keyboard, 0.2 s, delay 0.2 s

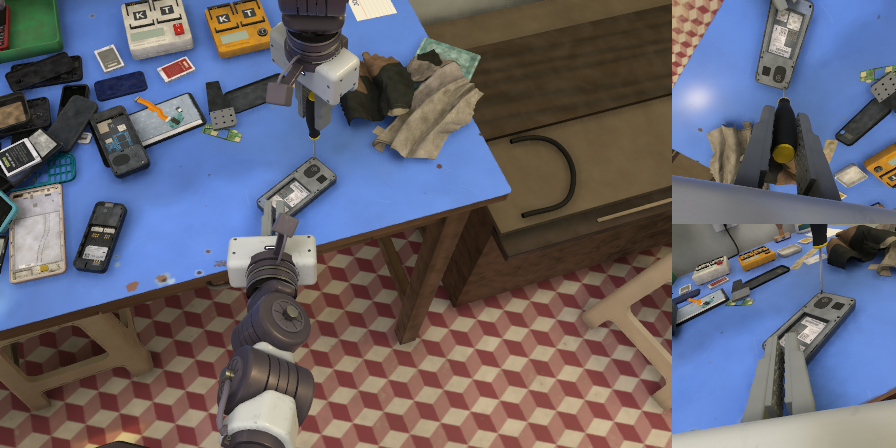R -71 730 447, -5 30 95, 100 0 5, 5. L -15 645 530, 0 100 0, -73 0 69, 21. Camera 752, 2 87 49, 100 -2 0

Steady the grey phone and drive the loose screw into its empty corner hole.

R> z2 L> f1 x21
